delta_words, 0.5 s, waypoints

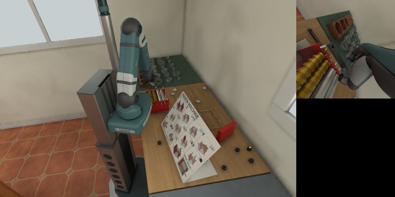R 14 724 1059, 42 90 9, -12 -4 99, 3, tips 18 34 106, 18 58 108, 6 46 62. Base. Camera 865, -5 62 78, 100 8 0

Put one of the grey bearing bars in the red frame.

R left 8 down 4 away 3 ccw 1 close 3t500504498i501495497m500500500
